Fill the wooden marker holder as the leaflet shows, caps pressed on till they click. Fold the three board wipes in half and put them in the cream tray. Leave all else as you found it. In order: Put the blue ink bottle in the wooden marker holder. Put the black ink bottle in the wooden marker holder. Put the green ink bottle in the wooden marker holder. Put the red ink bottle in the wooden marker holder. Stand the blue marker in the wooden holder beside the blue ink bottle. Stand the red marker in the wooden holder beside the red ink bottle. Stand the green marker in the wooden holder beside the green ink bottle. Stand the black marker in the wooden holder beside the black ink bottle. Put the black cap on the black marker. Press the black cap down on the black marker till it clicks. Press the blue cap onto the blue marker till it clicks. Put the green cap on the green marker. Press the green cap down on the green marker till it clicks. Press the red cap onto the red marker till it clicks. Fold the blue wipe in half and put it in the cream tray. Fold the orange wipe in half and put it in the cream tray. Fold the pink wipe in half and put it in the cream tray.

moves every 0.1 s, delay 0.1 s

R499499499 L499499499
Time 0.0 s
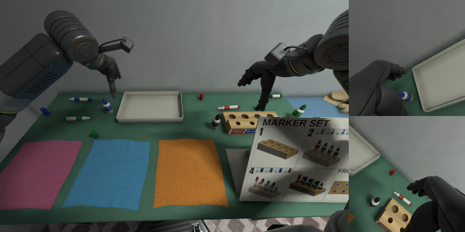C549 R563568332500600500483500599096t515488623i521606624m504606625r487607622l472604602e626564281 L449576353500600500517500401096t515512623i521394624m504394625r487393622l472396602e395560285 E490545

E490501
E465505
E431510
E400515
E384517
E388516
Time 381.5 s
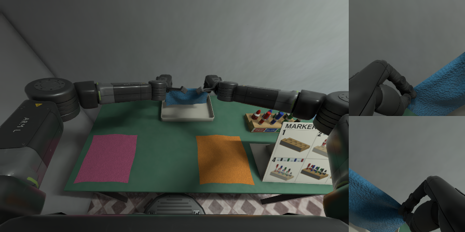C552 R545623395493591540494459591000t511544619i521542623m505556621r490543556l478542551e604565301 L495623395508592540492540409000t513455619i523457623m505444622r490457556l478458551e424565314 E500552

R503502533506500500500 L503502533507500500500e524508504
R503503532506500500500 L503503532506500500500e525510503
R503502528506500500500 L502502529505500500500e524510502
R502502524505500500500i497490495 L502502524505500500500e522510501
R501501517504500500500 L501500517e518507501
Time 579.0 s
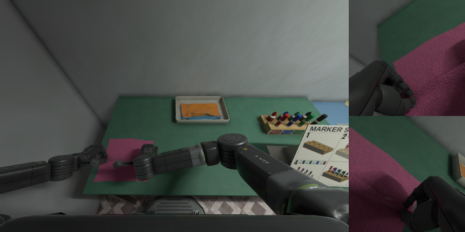C552 R467667313491600499495501600000t516540623i516555624m507545563r490543556l478542551e551606297 L415666313514599500499500400000t516465625i517451625m507457572r490460564l479461558e366565250 E500552

L501499501m500500497
L501498501t501483494i502513494m500500498l500500499
L501496502t500501499i500493501m500500501r500500501l500500501
L501494502t499519500i498473501m500500504r500499503l500500502
L501493502499500500500t499525500i498468500m499500505l500500503
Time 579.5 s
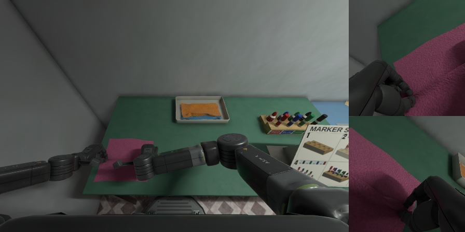C552 R467667313491600499495501600000t516540623i516555624m507545563r490543556l478542551e551606297 L415665313514599500499500400002t516467624i516444626m507457571r491460563l479461557e366565250 E500552

L502494501i499472499m500500502r500500502
L502496501i500487499m500500501r499500502
L502498501i500496500l500500501
hold
hold
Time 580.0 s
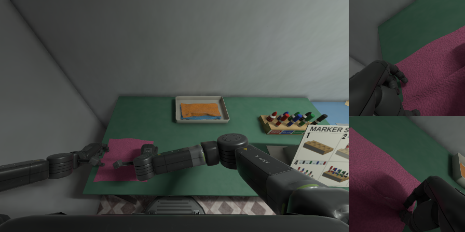C552 R467667313491600499495501600000t516540623i516555624m507545563r490543556l478542551e551606297 L416664314514599499499499400038t515490624i515417625m507457574r490460566l479461560e366564250 E500552

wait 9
L501500500
L501502500
L501503500
L501504501
hold
hold
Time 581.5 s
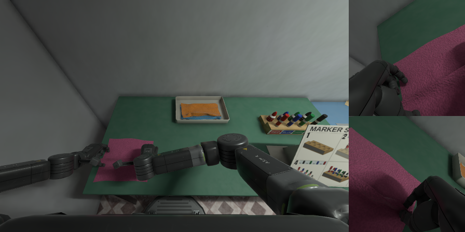C552 R467667313491600499495501600000t516540623i516555624m507545563r490543556l478542551e551606297 L416666314514599499499499400038t515490624i515417625m507457574r490460566l479461560e366565250 E500552

hold
L500500500
hold
L501501500
L502502500
L501502500
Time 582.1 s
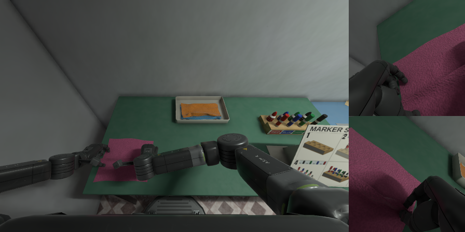C552 R467667313491600499495501600000t516540623i516555624m507545563r490543556l478542551e551606297 L416666314514599499499499400038t515490624i515417625m507457574r490460566l479461560e366565251 E500552

L501502500
L501502500
hold
hold
Lt501499500
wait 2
Lt501496500i500504500
Lt500495500i500505500
hold
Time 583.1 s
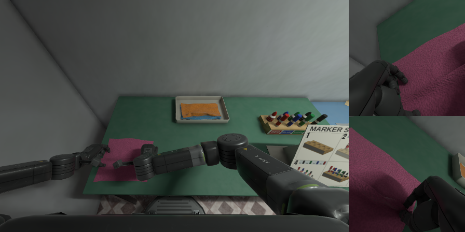C552 R467667313491600499495501600000t516540623i516555624m507545563r490543556l478542551e551606297 L416667314514599500499500400036t515489624i515418625m507457574r490460566l479461560e366566251 E500552

Lt500495500i500505500
Li500505500
hold
Lt500496500i500501500
Lt500496500
hold
Lt500496500i500501500
Lt500496500
Li500501500
Li501505500
Lt501488498i501513499m500500498r500500498l500500498
Lt501481497i502520498m500500497r500500497
Lt502479496i502521497m500500497l501500497
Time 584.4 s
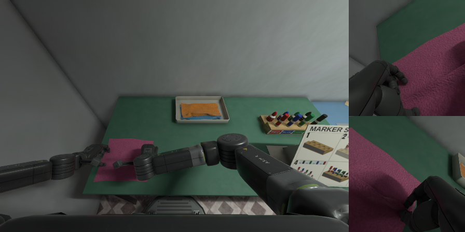C552 R467667313491600499495501600000t516540623i516555624m507545563r490543556l478542551e551606297 L416667314514599499499499400026t515480624i515422625m507457573r490460565l479461559e366566251 E500552

Lt501483496i502519496m500500497r500500497
Lt501488497i502515496m500500497r500500497l501499497
L501500500t500491498i501510498m500500497
L501500501t500493499i500506499m500500497r500500497l500500498
L501501501t500493499i500506499m500500497r500499497l500500498
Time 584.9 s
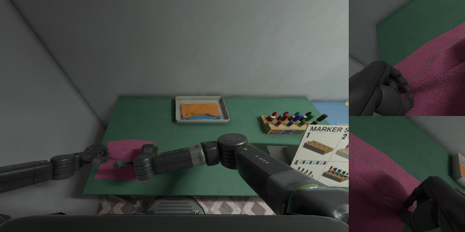C552 R467667313491600499495501600000t516540623i516555624m507545563r490543556l478542551e551606297 L416667314514599499499499400000t517460620i517444622m507457568r490460561l479460555e367566251 E500552

Lt501492498i501508498m500500497l500500498
Lt500491497i501509497m500500497r500499497l500499498
Lt501490497i502510497m500499498l500499498
Lr500499498
Lt501489497m500499499
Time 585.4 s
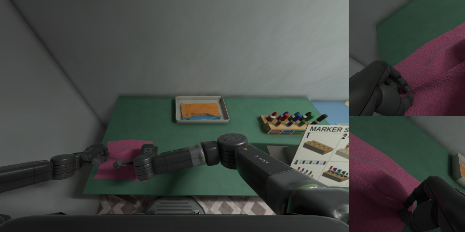C552 R467667313491600499495501600000t516540623i516555624m507545563r490543556l478542551e551606297 L416667314514599499499499400000t516459621i517444623m507456564r490459557l478459552e366566251 E500552

Li501511496m500499499r500499499l500499499
Lt500488496i501512496r500498499
hold
Li502513495
L500501500t501487495
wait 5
L501502500
hold
hold
hold
R502501500 L500501500
R502499500501500500500 L500499500500499501500
R501497500 L501497500
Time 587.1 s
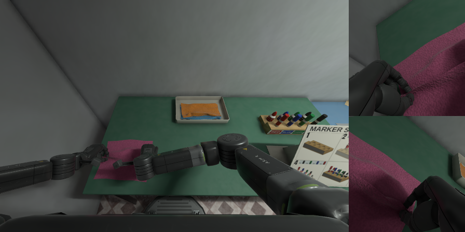C552 R467667313491600499495500600000t516540623i516555624m507545563r490543556l478542551e551606297 L416667314514599499499499400000t516459622i517444624m507455563r490457556l478458551e366566251 E500552

R501494500 L501494500
R501490501 L501490500
R501488500 L501487500
R501486500 L501486499t501486495i502513495
R501486500 L501485500
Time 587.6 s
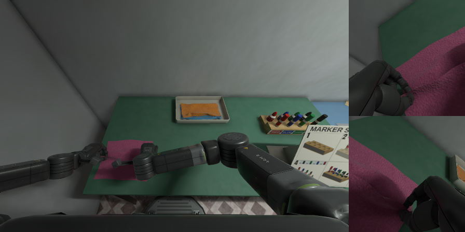C552 R467663313491600500495500600000t516540623i516555624m507545563r490543556l478542551e552606298 L416663313513599499500499400000t516459622i516444624m507455563r490457556l478458551e366563249 E500552

R501485501 L501484500i502514495
R501485500 L501484500
R501484500 L502485499i503515494
R501485500e498493506 L501485500t502485494
R500485500 L501485500
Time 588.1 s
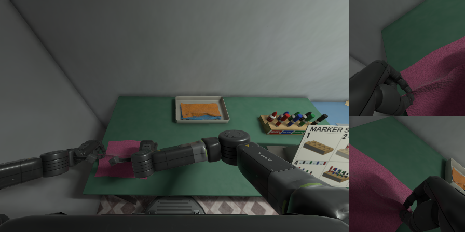C552 R468655313491600500495500600000t516540623i516555624m507545563r490543556l478542551e552603300 L416655313513599499500499400000t516459623i517445624m507455563r490457556l478458551e365560246 E500552

R500485500 L501485500
R500484500 L501484500
R501485500 L501484500
R501485500 L501485500
R501484501 L501485500
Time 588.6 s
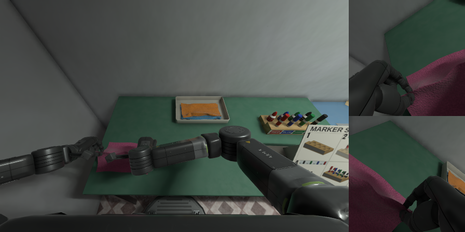C552 R467648313491600500495500600000t516540623i516555624m507545563r490543556l478542551e552601302 L416648313513599499500499400000t517459623i518444624m507455563r490457556l478458551e364556242 E500552

R501484501 L501485501
R501485500 L501484501
R501485500 L501485500
R501485501e497492505 L501485500
R501485501 L502485501
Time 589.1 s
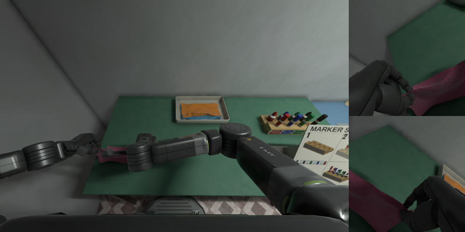C552 R467641313491600500495500600000t516540623i516555624m507545563r490543556l478542551e551598303 L416641314513599499500499400000t517459623i518444624m507455563r490457556l478458551e364553239 E500552

R502485502 L503485502
R504487503501500500500 L504486503501500500500
R506487505 L505487505
R507488506 L506488506
R507488507 L507488507
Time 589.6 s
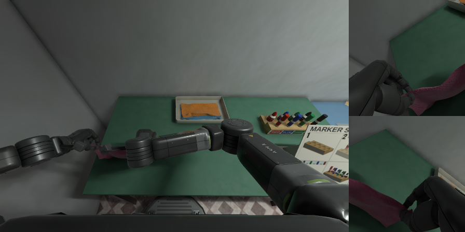C552 R469635315491600501495499600000t516540623i516555624m507545563r490543556l478542551e552596305 L418635316513599500500500400000t517459623i518444624m507455563r490457556l478458551e364552239 E500552

R507489507 L507489507501500500500
R506490506501500500500 L507490507
R505492504 L506492505
R505493504 L505493504
R504495503 L504494502
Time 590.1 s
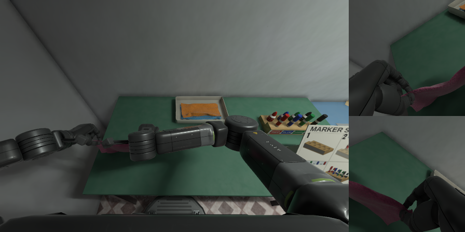C552 R471631318492600502495498600000t516540623i516555624m507545563r490543556l478542551e554594307 L420631319514599501500501400000t517459623i518444624m507455563r490457556l478458551e364553240 E500552

R503497502
hold
L501499500
hold
hold
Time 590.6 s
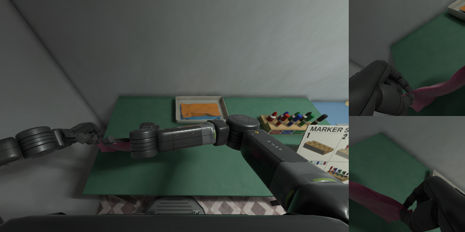C552 R472630319492600502496498600000t516540623i516555624m507545563r490543556l478542551e555593307 L421630319514599501500501400000t517459623i518444624m507455563r490457556l478458551e364553240 E500552

hold
L501499500
hold
hold
hold
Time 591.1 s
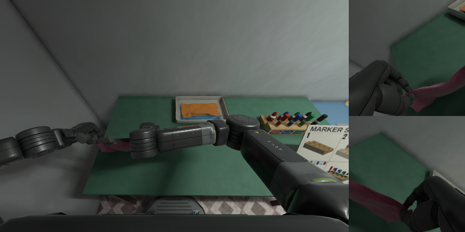C552 R472630319492600502496498600000t516540623i516555624m507545563r490543556l478542551e555593307 L421630319513599501500501400000t517459623i518444624m507455563r490457556l478458551e364553240 E500552

hold
hold
hold
hold
hold
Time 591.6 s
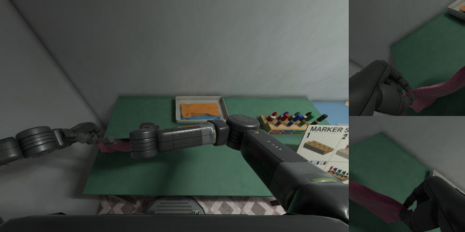C552 R472630319492600502496498600000t516540623i516555624m507545563r490543556l478542551e555593307 L421630319513599501500501400000t517459623i518444624m507455563r490457556l478458551e364553240 E500552

Lt500485494
hold
hold
hold
Li501516493
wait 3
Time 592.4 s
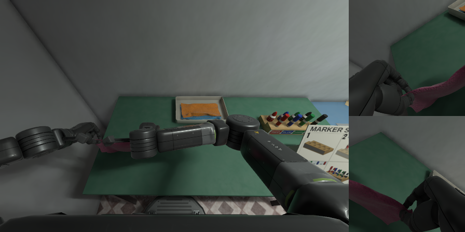C552 R472630319492600502496498600000t516540623i516555624m507545563r490543556l478542551e555593307 L421630319513599501500501400000t516458623i516444624m507455563r490457556l478458551e364553240 E500552

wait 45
R502499500 L502499501501501500500
R504498501501499500500 L504498501
R507498503 L506498503501501500500
R509497505 L509497505501500500500
R512497508501500501500e511495503 L513496508502500500500
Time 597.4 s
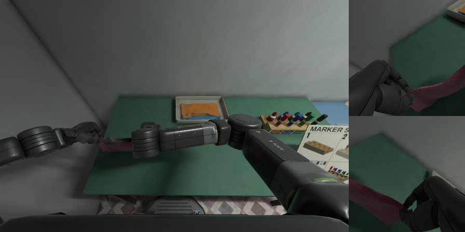C552 R473630319492600502495497600000t516540623i516555624m507545563r490543556l478542551e556593307 L422630320514599502499502400000t516458623i516444624m507455563r490457556l478458551e364553241 E500552

R515496510e514494503 L516496509
R517496511501500500500e516494503 L517495510501500500500
R518495511501500500500e517495502 L519495511501500500500
R519495511502500500500e518495501 L520495512502500500500
R519495511e518495500 L519495512
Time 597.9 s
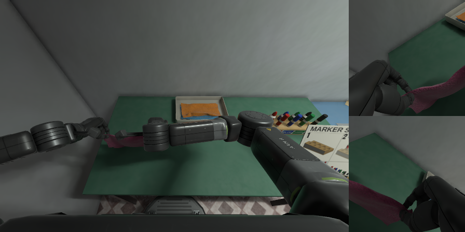C552 R481628325491600504495495600000t516540623i516555624m507545563r490543556l478542551e566590308 L430628325514599505499505400000t516458623i516444624m507455563r490457556l478458551e365559250 E500552

R520495512502500500500e519494500 L519495512502500500500
R519496512 L519495511
R519496512 L519495511502500500500
R519495511501500500500 L519495511e507507521
R519495511502500500500 L519495511e508506522
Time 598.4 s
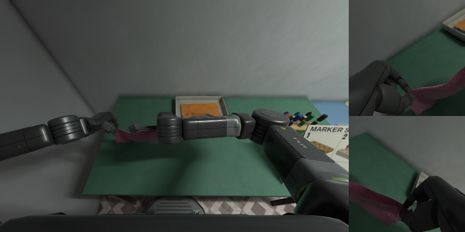C552 R490626331491599506495493600000t516540623i516555624m507545563r490543556l478542551e575588308 L439626331514599507499507400000t516458623i516444624m507455563r490457556l478458551e368563260 E500552

R519495511 L520495511502500500500e508507521
R519496512502501500500 L520495511e509507521
R519496511 L519495511502500500500
R519495511502500500500 L519495512
R519495511 L519495511502500500500
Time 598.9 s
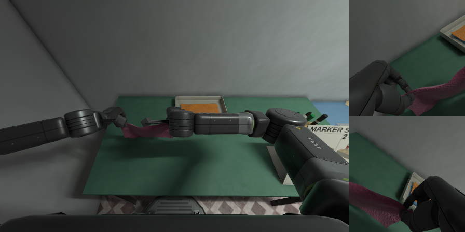C552 R499624337491599509495490599000t516540623i516555624m507545563r490543556l478542551e584585306 L448624337514599509499509400000t516458623i516444624m507455563r490457556l478458551e372567270 E500552

R520495512502500500500 L520494511
R520495511 L519495511502500500500
R520495511502500500500 L519495511
R518496511e517492495 L519496511502500500500
R518496512502500500500e517490496 L519496511
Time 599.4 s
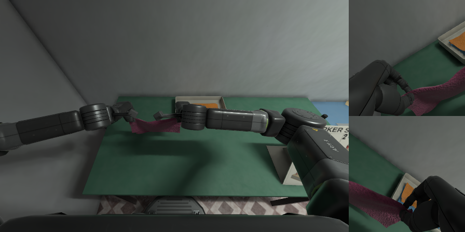C552 R508623343492599512495488599000t516540623i516555624m507545563r490543556l478542551e593582303 L457623343514598512499512401000t516458623i516444624m507455563r490457556l478458551e378570279 E500552

R519497512502500500500e516493494 L519497511502500501500
R519498512502500500500e516496493 L519497511502500501500
R519498512502500500500e516497492 L519497512503500500500
R518498512503500501500e514495493 L518498512503500500500
R518498512e514496492 L518498513503500500500
